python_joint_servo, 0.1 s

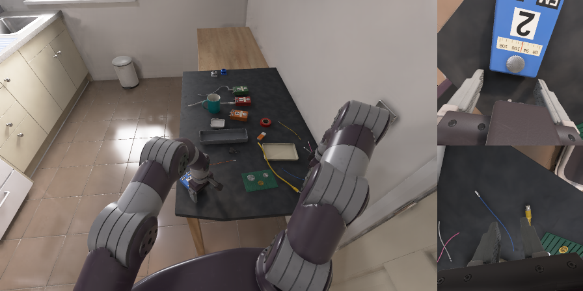R joints 47 49 12 85 0 34 -75, 368 -524 103, -1 1 -100, -47 88 1, 34. L joints -33 65 6 79 0 30 63, 453 -67 23, -1 1 -100, 50 -87 -1, 84. Torso joints 778. Base. Camera 18 -24 832, 63 -17 -75, -26 -97 0
right.servo_j([0.826, 0.850, 0.213, 1.489, -0.003, 0.598, -1.315])
right.gripper.move(0.034)
left.servo_j([-0.575, 1.139, 0.106, 1.381, 0.003, 0.525, 1.092])
left.gripper.move(0.084)
torso.move(0.778)
base.move(0.000, 0.000, 0.000)

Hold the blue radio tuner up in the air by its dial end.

right.servo_j([0.826, 0.851, 0.213, 1.488, -0.003, 0.598, -1.315])
left.servo_j([-0.524, 1.182, 0.084, 1.314, -0.002, 0.572, 1.045])
